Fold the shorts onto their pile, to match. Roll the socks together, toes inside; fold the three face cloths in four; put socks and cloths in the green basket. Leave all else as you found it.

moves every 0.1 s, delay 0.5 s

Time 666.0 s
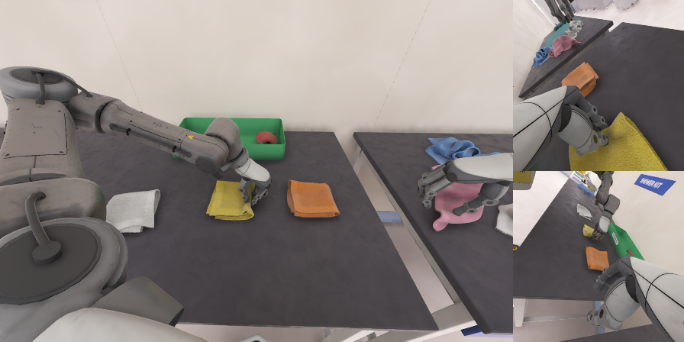C542 R604591316500600501414500550040t514523634i525579635m506579635r489580631e648537221 L495622346484599501401484503003t515469634i525450634m506449635r488449631e395541338 E529541

L490477503500500503500t507453477
L488477504500500503500t507453477
L487478505500500504500t507453477
L487479506t507453477
L487479506500500503500t507453477
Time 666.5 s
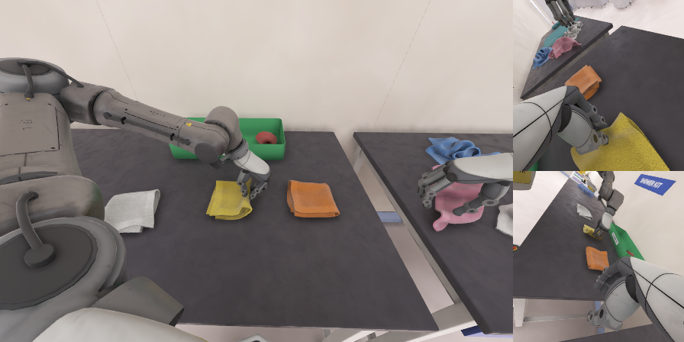C542 R604591316500600501414500550040t514523634i525579635m506579635r489580631e648537221 L494615346481598501402481504003t515468635i525450634m507449636r488449631e395536337 E529541

L486480506500500503500t507453477
L486480507500500503500t507452477
L486481508500500503500t507452477
L486481509500500503500t507452477
L487481509500500503500t507452477
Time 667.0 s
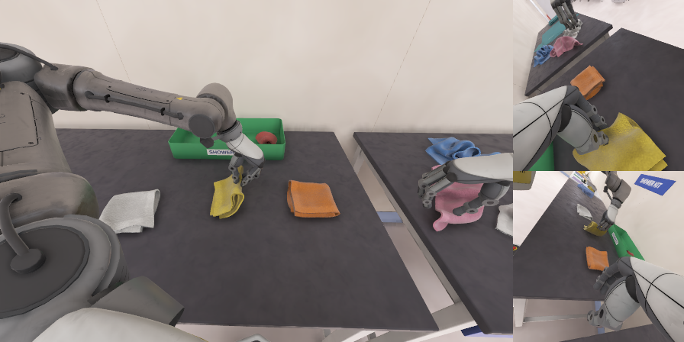C542 R604591316500600501414500550040t514523634i525579635m506579635r489580631e648537221 L488604349476597501403476504003t515469635i525450634m507449635r488449631e391530333 E529541

L487481510500500503500t507452477
L487481511501501503500t507452477
L487482511t507452477
L488484510500500502500t507452477
L490487509500500503500t507452477
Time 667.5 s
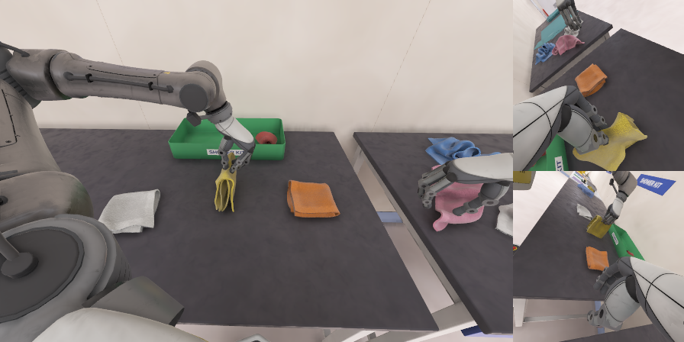C542 R604591316500600501414500550040t514523634i525579635m506579635r489580631e648537221 L480593353472596501404472504003t515468635i525450634m507449636r488449631e388527328 E529541

L493490507t507452477
L496494504t507452477
L498497501t507452477
Lt507452477
Lt507452477
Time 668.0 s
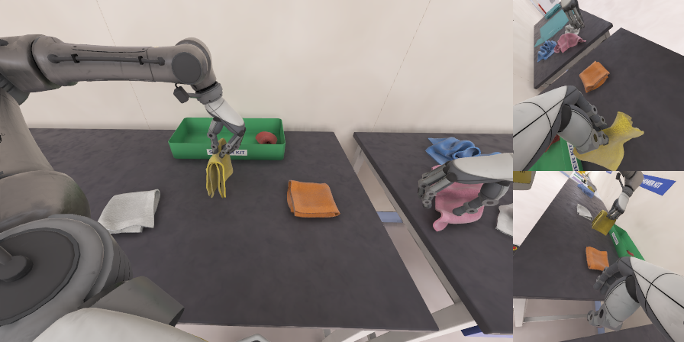C542 R604591316500600501414500550040t514523634i525579635m506579635r489580631e648537221 L474585359469595502405469504003t515468635i525450634m507448636r488449631e386525325 E529541

Lt507452477
Lt507452477
Lt507452477
Lt507452477
Lt507452477
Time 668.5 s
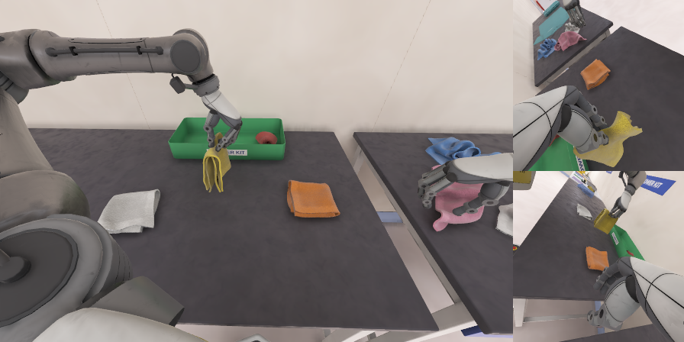C542 R604591316500600501414500550040t514523634i525579635m506579635r489580631e648537221 L471582361467594501406466504003t515468635i525450634m507448636r488449631e386524325 E529541

Lt507452477
Lt507452477
Lt507452477
Lt507452477
Lt507452477
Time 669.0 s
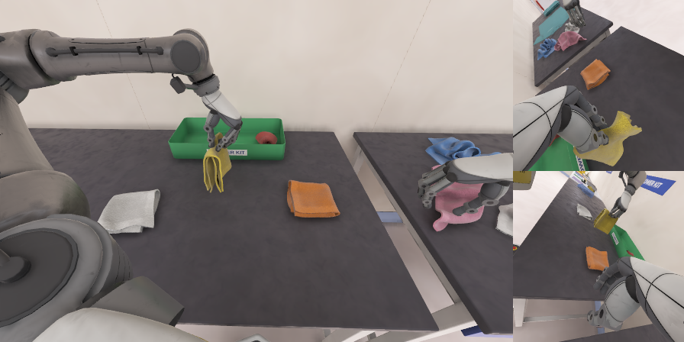C542 R604591316500600501414500550040t514523634i525579635m506579635r489580631e648537221 L471582361466594501406466504003t515468635i525450634m507448636r488449631e386524325 E529541

Lt507452477
Lt507452477
Lt507452477
Lt507452477
Lt507452477
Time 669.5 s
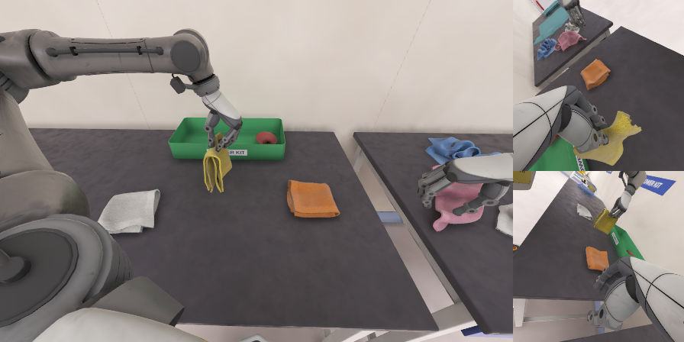C542 R604591316500600501414500550040t514523634i525579635m506579635r489580631e648537221 L471582361466594501406466504003t515468635i525450634m507448636r488449631e386524325 E529541

Lt507452477
Lt507452477
Lt507452476
L496494503500500501500t507452476
L491488508t507452477
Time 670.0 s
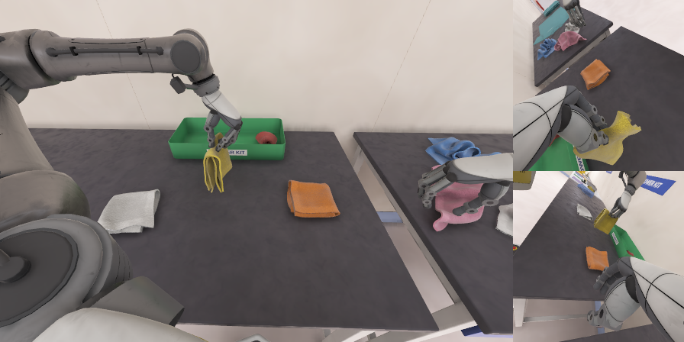C542 R604591316500600501414500550040t514523634i525579635m506579635r489580631e648537221 L471582361466594501406466504003t515468635i525450634m507448636r488449631e386524325 E529541

L487482514500500501500t507452477
L483479518500500502500t507452477e502493499
L481479521500499503500t507452476e504494501
L482482521500499503500t507452476
L482487523t507452476
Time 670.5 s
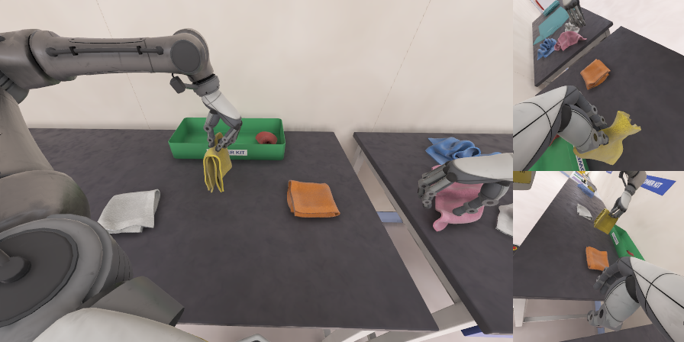C542 R604591316500600501414500550040t514523634i525579635m506579635r489580631e648537221 L471581362466594501406466504003t515468635i525450634m507448636r488449631e386524325 E529541

L482491524500500502500t507452476
L481495525501500503500t507452476
L481496526t507452476
L482496527t507452476
L482496528500500502500t507452476
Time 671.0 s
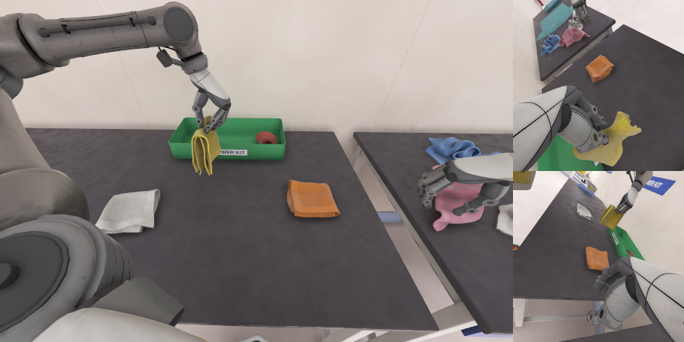C542 R604591316500600501414500550040t514523634i525579635m506579635r489580631e648537221 L462572372464593501407464503003t515468635i525450634m507448636r488449631e387522324 E529541

L482497528t507452476
L482498529501501503500t507452476
L483498529t507452476
L483498530501500502500t507452476
L483498530501500502500t507452476e518500515
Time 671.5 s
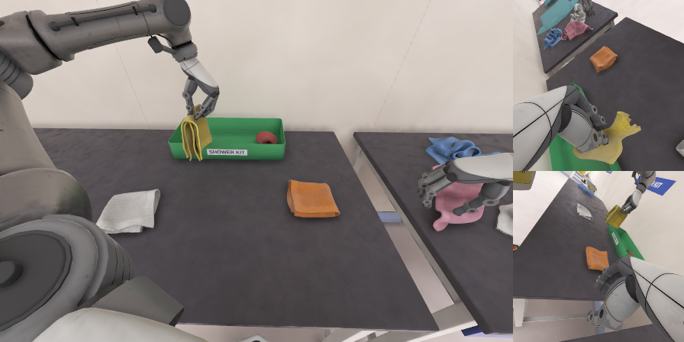C542 R604591316500600501414500550040t514523634i525579635m506579635r489580631e648537221 L453569386461592501408461503003t515468635i525450634m507448636r488449631e389523327 E529541

L483499531501500503500t507452476
L484500533t507452476
L485503535501500502500t507452476
L485504535501500502500t507452476
L486505532501500503500t507452476
